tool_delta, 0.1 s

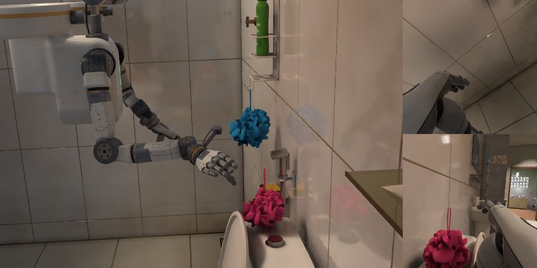R 80 498 1259, 68 58 -46, -4 -59 -81, 96, tips 16 -36 106, 21 130 107, 4 130 108, -13 131 105, -30 124 85. L -153 615 1844, 0 100 0, -100 0 -4, 96, tips 15 12 123, 21 -106 124, 4 -106 125, -13 -107 122, -28 -104 102. Camera 627, -1 28 96, 100 4 0

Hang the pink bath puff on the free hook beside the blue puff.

R497496503t500500500i500500500m500500500r500500500l500501498 L500500506
